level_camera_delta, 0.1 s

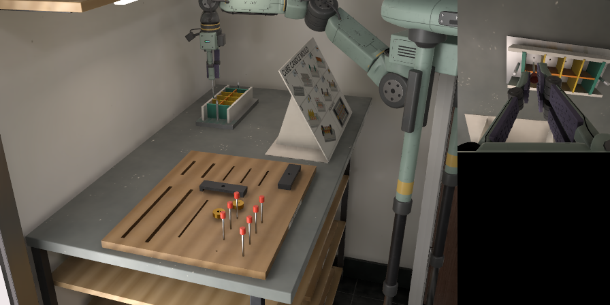R -72 524 1771, 0 100 0, 24 0 97, 9. Base. Camera 690, -1 42 91, 100 3 0

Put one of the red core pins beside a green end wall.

R500500499500500500491 B513482462
